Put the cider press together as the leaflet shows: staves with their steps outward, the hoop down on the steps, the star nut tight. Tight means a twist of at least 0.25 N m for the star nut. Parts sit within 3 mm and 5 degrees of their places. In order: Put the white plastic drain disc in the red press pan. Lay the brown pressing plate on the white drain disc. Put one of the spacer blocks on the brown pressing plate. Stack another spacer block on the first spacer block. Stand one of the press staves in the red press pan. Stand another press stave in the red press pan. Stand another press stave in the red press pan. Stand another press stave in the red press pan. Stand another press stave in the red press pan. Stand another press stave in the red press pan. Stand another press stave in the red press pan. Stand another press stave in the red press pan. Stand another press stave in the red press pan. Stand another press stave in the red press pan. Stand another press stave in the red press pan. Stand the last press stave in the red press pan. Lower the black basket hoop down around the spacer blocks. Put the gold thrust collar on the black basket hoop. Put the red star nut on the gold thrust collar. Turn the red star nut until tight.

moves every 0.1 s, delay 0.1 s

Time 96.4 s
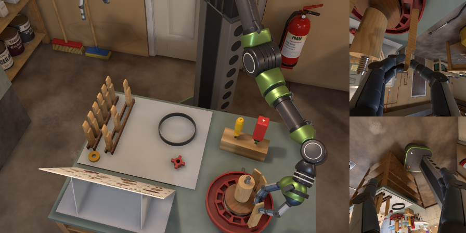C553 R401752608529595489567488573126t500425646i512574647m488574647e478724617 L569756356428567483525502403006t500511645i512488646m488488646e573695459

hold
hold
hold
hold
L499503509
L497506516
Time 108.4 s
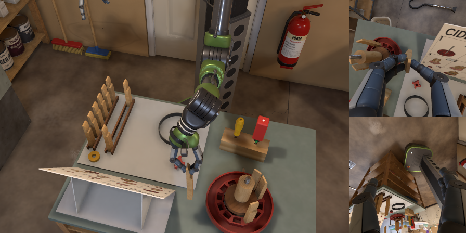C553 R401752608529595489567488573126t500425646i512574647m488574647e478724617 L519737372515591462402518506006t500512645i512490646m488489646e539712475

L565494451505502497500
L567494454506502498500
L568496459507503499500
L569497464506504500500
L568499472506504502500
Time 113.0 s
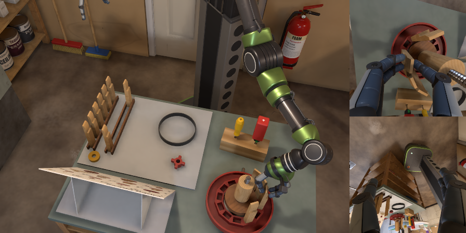C553 R401752608529595489567488573126t500425646i512574647m488574647e478724617 L579766373485597483403488519017t500518645i512484646m488484646e573692457

Lt500501501m500497501
Li500498501
L499498502
L499498503t500501500
hold
hold
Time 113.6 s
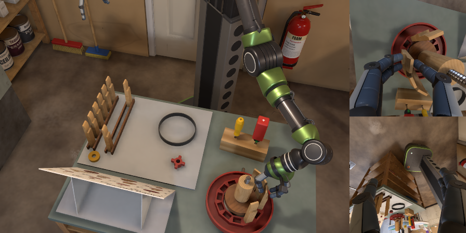C553 R401752608529595489567488573126t500425646i512574647m488574647e478724617 L579765373485597483403488519020t500519646i512482647m488482647e573693457

hold
L500487502
L499475500500501499500t500502500i500497500m500497500
L494466495499503498500
L487464488498505496500t500502500
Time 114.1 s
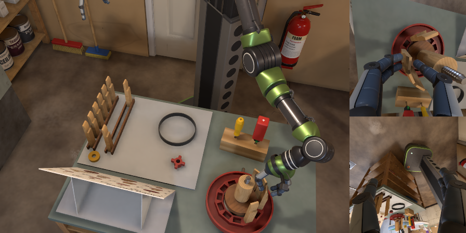C553 R401752608529595489567488573126t500425646i512574647m488574647e478724617 L578759373486597483403489520024t500521646i512480647m488480647e572694458

L475462476496509493500
L463461466494512491500
L451462460491516488500
L442465460488519486500
L435468465486523483500
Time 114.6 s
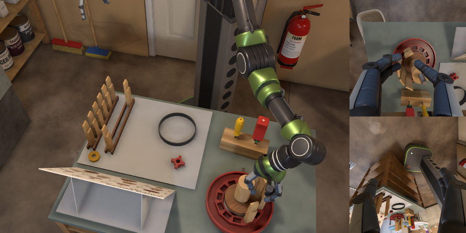C553 R401752608529595489567488573126t500425646i512574647m488574647e478724617 L563744359495597475408505538026t500522646i512479647m488479647e562689450

L431472474484525482500
L429476487483527482500
L429481500482528482500
L431485512482530482500
L434489521482532482500
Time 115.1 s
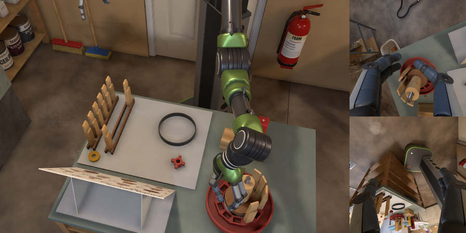C553 R401752608529595489567488573126t500425646i512574647m488574647e478724617 L533735352506587452435540565026t500522646i512479647m488479647e544694453

L437493529483533482500
L440496534484534482500
L442498538485535482500
L445500540486536482500
L446501541488536481500
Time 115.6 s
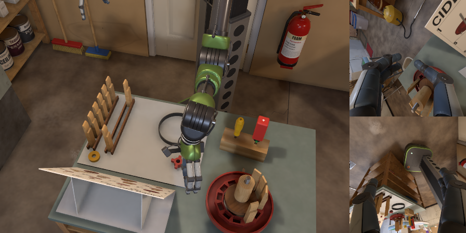C553 R401752608529595489567488573126t500425646i512574647m488574647e478724617 L505733367495571430492569571026t500522646i512479647m488479647e532708470

L447502542489536481500
L448503542491537480500
L448505542493537479500
L448506542495536478500
L447507542496535477500
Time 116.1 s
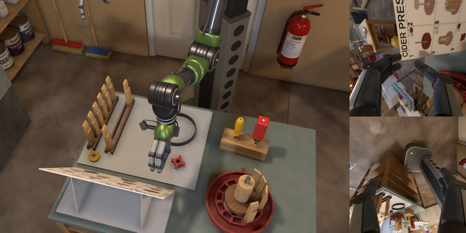C553 R401752608529595489567488573126t500425646i512574647m488574647e478724617 L482735384478567430548570552026t500522646i512479647m488479647e526714484

L447508543497534476500
L446510543497533475500
L446512545498532475500
L445514547498530474500
L446517550498528474500
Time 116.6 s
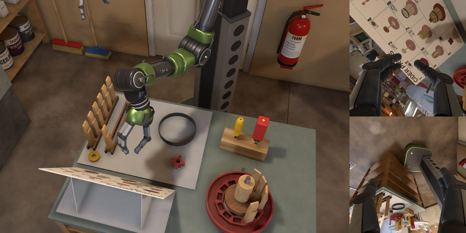C553 R401752608529595489567488573126t500425646i512574647m488574647e478724617 L458740403473575439587546517026t500522646i512479647m488479647e518715492

L447520553498526475500
L451523557498523476500
L455525560498521478500
L461527562497518481500
L466529560497516484500
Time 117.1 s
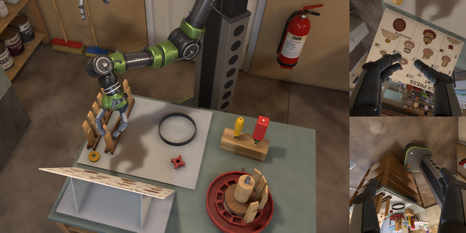C553 R401752608529595489567488573126t500425646i512574647m488574647e478724617 L439749425480580444598516488026t500522646i512479647m488479647e508714501

L475528551497513488500
L483526539498509492500
L491523523499506496500
L497521511
L500515504
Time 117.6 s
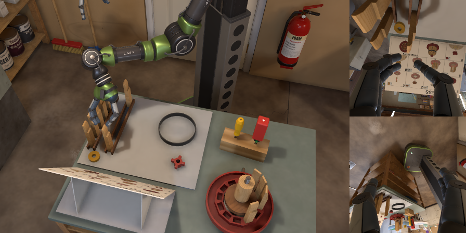C553 R401752609529595489567488573126t500425646i512574647m488574647e478724617 L432761441482581444597504474026t500522646i512479647m488479647e506714507

L501508501500501500500
hold
hold
hold
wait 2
L503499498
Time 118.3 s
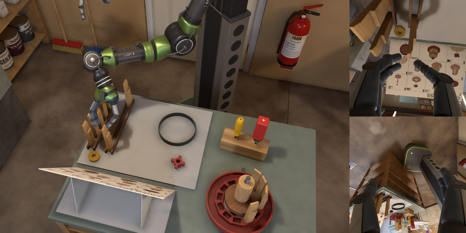C553 R401752608529595489567488573126t500425646i512574647m488574647e478724617 L432763441482581444596503473026t500522646i512479647m488479647e506714507

hold
hold
hold
hold
L501507500500499500500
L501514500
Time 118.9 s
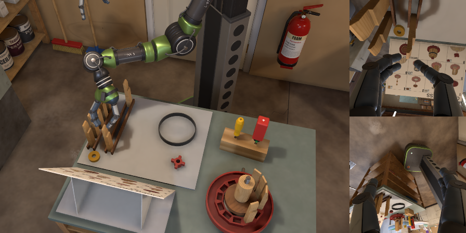C553 R401752608529595489567488573126t500425646i512574647m488574647e478724617 L432763441482581444596503474026t500522646i512479647m488479647e506714507

L501519500
L501519500t500496500i500505500m500505500
L502516500t500495500i500506500m500506500
L502511501t500495500i500506500
Lt500495500i500506500m500506500
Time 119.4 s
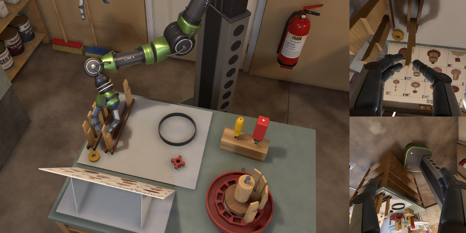C553 R401752608529595489567488573126t500425646i512574647m488574647e478724617 L432770440482581444597503474017t500518646i512484647m488484647e505714507

Lt500495500i500506500m500506500
L501501500t500495500i500506500m500506500
Lt500495500i500506500m500506500
Lt500499499i500502499m500502499
Lt500494497i500505497m500505497
Lt500490495i500508496m500507496
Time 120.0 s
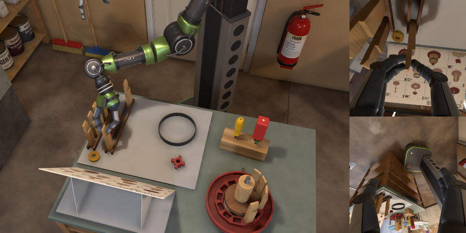C553 R401752608529595489567488573126t500425646i512574647m488574647e478724617 L432771441482581444597503474008t500514646i512489647m488489647e505714507

Lt500487495i500509496m500509496
L502492500t500488495
L502480500i500509496
L503468498
L506462495501501500500
